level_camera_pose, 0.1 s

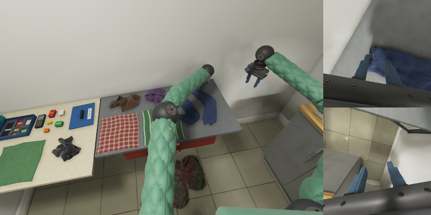R 519 734 806, 0 100 0, -60 0 80, 47. L 193 856 923, -23 93 30, 55 37 -75, 33. Base. Camera 1645, -6 75 65, 100 7 0
R630684451500600500440500580047 L548714481477593530555537425033 B500500500

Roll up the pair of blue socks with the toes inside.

L547710479480594527555534424036
